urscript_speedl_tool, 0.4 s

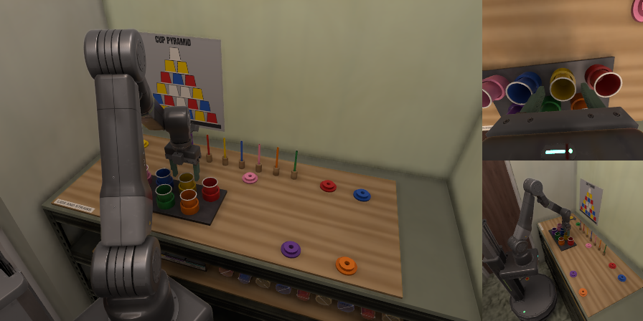R -198 732 897, 0 100 0, 95 0 -31, 72. Base. Camera 826, 0 60 80, 100 1 0

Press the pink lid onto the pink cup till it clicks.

speedl(in_tool([0.068, 0.091, -0.090, 0.00, 0.00, -0.15]), a=5)
rq_move(116)
set_base([0.000, 0.000, 0.000])
